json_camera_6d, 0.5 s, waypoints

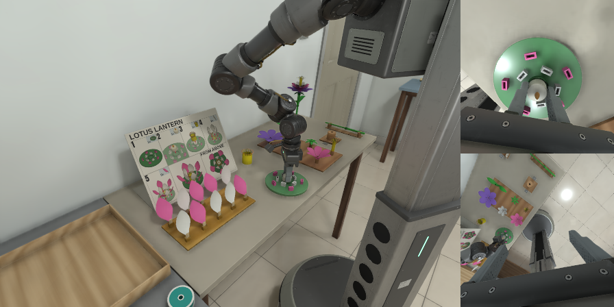R 557 -522 958, 0 87 49, 99 -5 9, 110. L 221 87 1043, 0 87 49, 1 -49 87, 32. Base. Camera 623, 0 -87 -49
{"right": {"position": [0.557, -0.522, 0.958], "rotation": [-0.106, -0.487, 0.867, 0.994, -0.052, 0.093], "gripper": 0.110}, "left": {"position": [0.221, 0.087, 1.043], "rotation": [-1.000, -0.003, 0.010, 0.010, -0.485, 0.874], "gripper": 0.032}, "base": [0.000, 0.000, 0.000]}

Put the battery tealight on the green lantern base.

{"right": {"position": [0.557, -0.522, 0.958], "rotation": [-0.106, -0.487, 0.867, 0.994, -0.052, 0.092], "gripper": 0.110}, "left": {"position": [0.221, 0.091, 1.046], "rotation": [-0.931, -0.175, 0.320, 0.365, -0.451, 0.815], "gripper": 0.028}, "base": [0.000, 0.000, 0.000]}
